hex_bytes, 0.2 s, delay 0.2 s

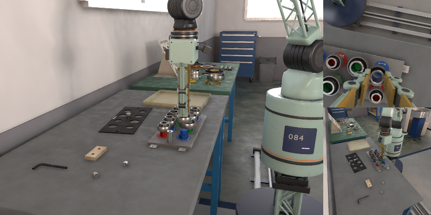R 75 299 991, 1 100 2, -23 2 -97, 33. Base. Camera 1218, 0 29 96, 100 1 0

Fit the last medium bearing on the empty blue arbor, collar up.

7FE807807800800800FFD800800800
